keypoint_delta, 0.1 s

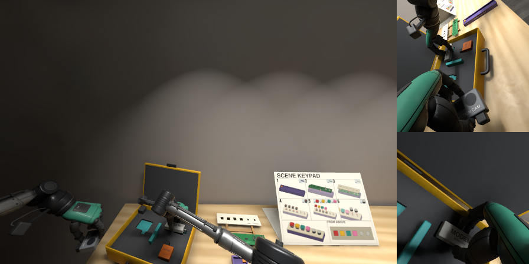R -95 555 442, 1 100 -10, 28 9 96, 25, tips 14 26 124, 24 66 125, 6 67 125, -10 42 56, -22 42 51. L -369 492 346, 0 100 -1, -97 0 -25, 26, tips 15 -18 124, 15 -72 125, 6 -45 63, -10 -42 56, -22 -42 51. Base. Camera 1424, 0 28 96, 100 -1 0

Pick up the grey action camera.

R500502501504501514496499486t501514496i499492498m500494498r500500500l500500500 L500500500515499504485499496t502486497i502513497m500501501r500501501l500500500 B500500500
